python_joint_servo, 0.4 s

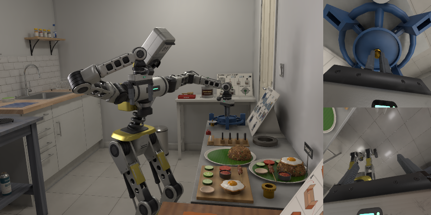R joints 142 70 -105 120 -57 110 -126, 300 -290 325, 0 0 -100, 0 -100 0, 110. L joints 74 104 -87 90 94 -76 -131, 268 604 72, 1 0 -100, -89 45 0, 14. Torso joints 377. Base. Camera 1190 -1188 534, -64 74 -19, 76 65 -4
right.servo_j([2.485, 1.217, -1.838, 2.089, -0.991, 1.924, -2.206])
right.gripper.move(0.110)
left.servo_j([1.283, 1.814, -1.526, 1.573, 1.641, -1.329, -2.285])
left.gripper.move(0.014)
torso.move(0.377)
base.move(0.000, 0.000, 0.000)

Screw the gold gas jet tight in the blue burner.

left.servo_j([1.283, 1.816, -1.525, 1.575, 1.640, -1.330, -2.284])
left.gripper.move(0.030)
